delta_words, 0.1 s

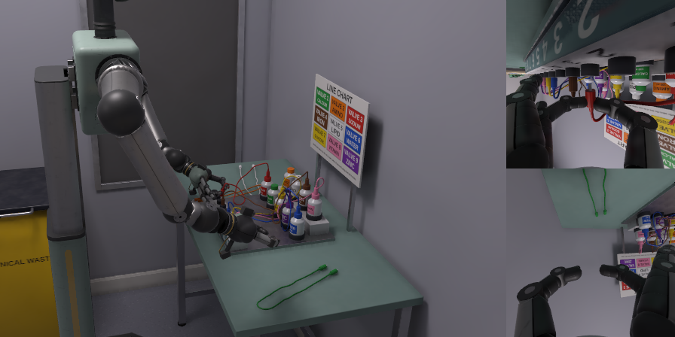R 73 765 1350, 75 47 46, -53 1 85, 24, tips 0 -22 129, 23 99 132, 0 20 131, -23 102 129. L -83 893 1894, 81 37 -46, 51 -7 86, 6, tips 0 13 128, 23 -78 145, 0 -11 131, -23 -78 145. Base. Camera 993, 1 39 92, 100 -3 0

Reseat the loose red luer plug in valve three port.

R right 0 close 1t500500500i500504496m500500500r500499500 L left 1 down 8 near 1 tipaway 2 cw 1 tipright 1 close 6t500485491i500500500m500527479 B500500500
